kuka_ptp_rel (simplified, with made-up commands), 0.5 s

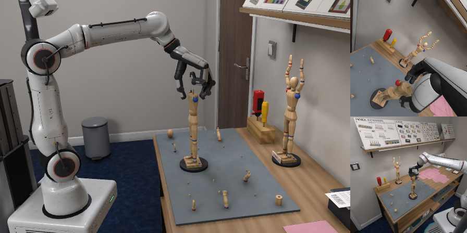R joints -42 -7 94 -41 74 7, 487 302 324, 1 -10 -99, 96 29 -2, 53, tips 21 29 176, 34 103 178, 9 104 178, -14 58 92, -30 56 83. Torso joints 383. Camera 626 -925 697, -16 92 -35, 99 16 -3

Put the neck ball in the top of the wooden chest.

PTP_REL {A1 -0.04, A2 0.26, A3 -1.55, A4 -0.31, A5 1.51, A6 -0.99}
GRIP(54.0)
SET_ring({ring_x 0.0, ring_y -1.1, ring_z 0.9})
SET_little({little_x 0.0, little_y -1.2, little_z 1.0})
